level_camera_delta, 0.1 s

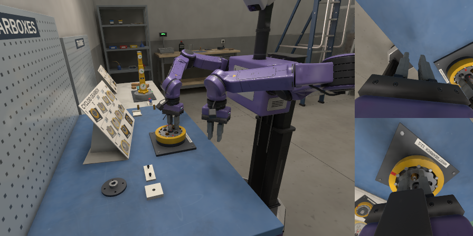R -34 443 890, -1 100 0, 87 0 -49, 26. L 132 382 668, 0 100 0, -87 0 49, 26. Base. Camera 514, -1 41 91, 100 3 0

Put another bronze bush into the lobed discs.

R501480500500500500500 L500500500 B500500500
